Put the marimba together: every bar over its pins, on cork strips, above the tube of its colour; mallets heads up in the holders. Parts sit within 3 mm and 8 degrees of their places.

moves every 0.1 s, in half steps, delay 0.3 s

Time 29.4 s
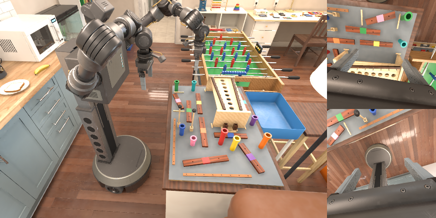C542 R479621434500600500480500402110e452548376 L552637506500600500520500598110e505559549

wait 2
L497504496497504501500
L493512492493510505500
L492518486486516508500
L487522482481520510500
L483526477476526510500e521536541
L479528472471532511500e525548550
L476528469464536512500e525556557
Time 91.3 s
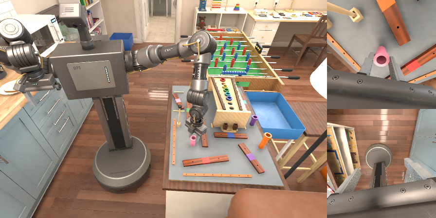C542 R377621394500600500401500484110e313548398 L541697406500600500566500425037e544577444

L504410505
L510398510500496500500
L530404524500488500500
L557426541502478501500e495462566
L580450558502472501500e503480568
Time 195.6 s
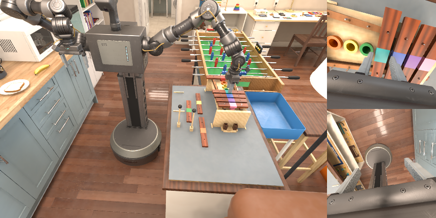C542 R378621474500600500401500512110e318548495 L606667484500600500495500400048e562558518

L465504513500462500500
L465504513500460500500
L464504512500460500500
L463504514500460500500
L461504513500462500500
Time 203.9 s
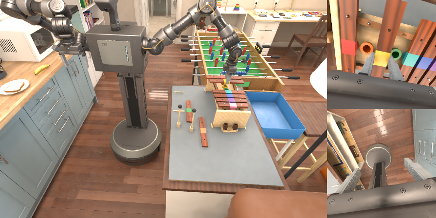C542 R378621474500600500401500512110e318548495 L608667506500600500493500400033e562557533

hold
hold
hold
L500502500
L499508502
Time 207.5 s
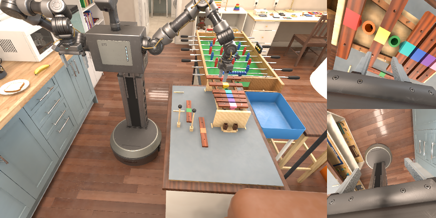C542 R378621474500600500401500512110e318548495 L595661501500600500525500403050e557551537

L444516478500462500500
L445516479499462502500
L445516479499462502500
L445514479500462500500
L444514478500460500500
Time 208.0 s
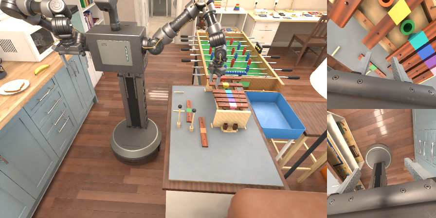C542 R378621473500600500401500512110e318548495 L582665496501600500553500415050e557551536

L445514476500460500500
L446516477500462500500
L445516479499462502500
L445516479499462502500
L445518479500462500500
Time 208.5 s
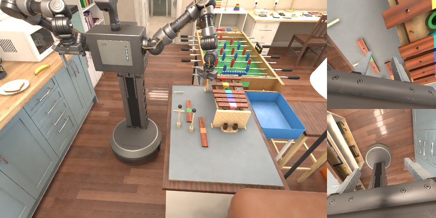C542 R378621474500600500401500512110e318548495 L567669490501600500579499438050e559553533

L444522478502460501500
L445540479499462502500e514528446
L452564480499466502500
L460586485500472500500
L475594488500480500500
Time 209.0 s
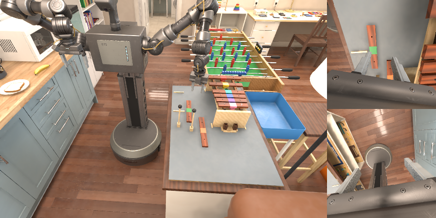C542 R378621474500600500401500512110e318548495 L552674484500600500596500472050e561557521

L487584495500490500500
L494558499
L497530501
L497510501
hold
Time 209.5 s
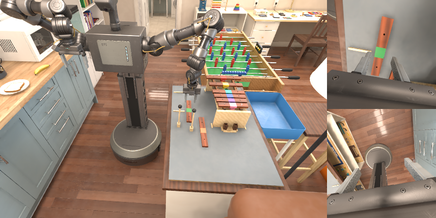C542 R378621473500600500401500512110e318548495 L544695481500600501599500490050e570577507

L500500500
hold
L500502500
L500512500499498502500
L501526498
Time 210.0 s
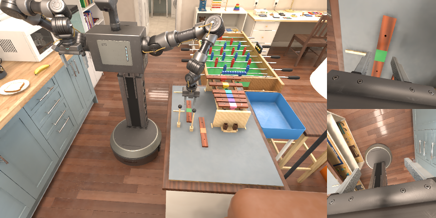C542 R378621474500600500401500512110e318548495 L544698481500600500599500490050e571578507

L501538498
L501546498
L500538500
L500526500
Le502510497
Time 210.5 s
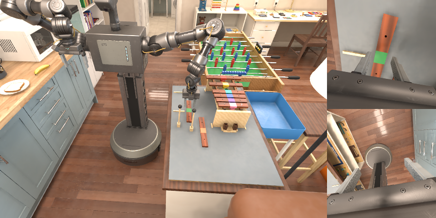C542 R378621474500600500401500512110e318548495 L544703481499600500600501490050e574587506

hold
L498500499
L498502499500500500475
hold
hold
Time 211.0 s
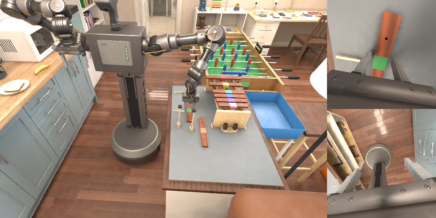C542 R378621474500600500401500512110e318548495 L544708481500600500600500490050e575590506

hold
L499496502
L500486500
L500470500
L500446500500500500490
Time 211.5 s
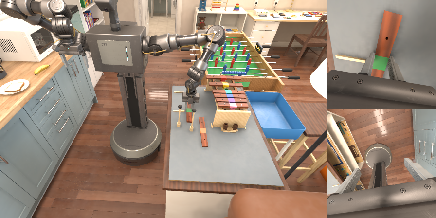C542 R378621474500600500401500512110e318548495 L544708481500600500600500491033e575590506

L500424500
L500402500e460394523
L502392501e452390537
L508388502500506500500e448394553
L519396506500514500500e450408566
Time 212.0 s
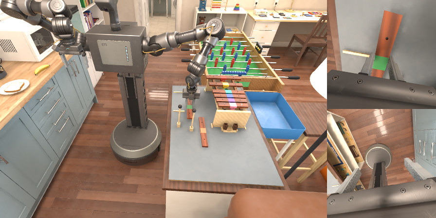C542 R378621473500600500401500512110e318548495 L544696481500600500600500491033e569573509

L536416509500526500500e460432567
L551440512500534500500e474460559
L558466511500538500500e489482544
L560482511500538500500e498492533
L559490512500538500500
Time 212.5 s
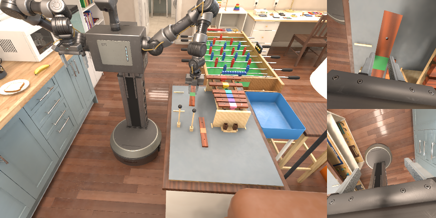C542 R377621474500600500401500512110e318548495 L549671482500600500597500478033e558553524

L558490514501540498500
L558488514501540498500
L557488513501538498500
L557488513498538499500
L558490511498540499500
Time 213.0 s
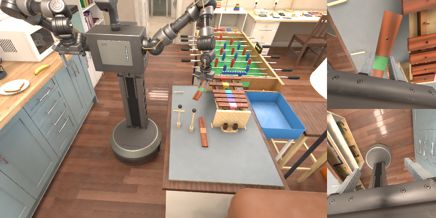C542 R378621474500600500401500512110e318548495 L565666485499600500584501446033e558552531

L558490511500540500500
L558488511501540498500
L557488513501538498500
L557488513501538498500
L557488513500538500500
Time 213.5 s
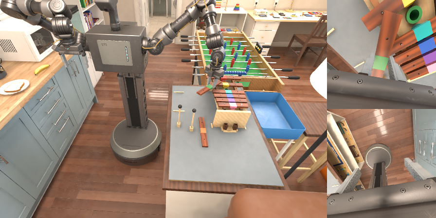C542 R378621474500600500401500512110e318548495 L578664488499600500563500422033e558552533

L557490513500540500500
L557490513498540499500
L559488512498538499500
L559488512500538500500
L555492512501538498500
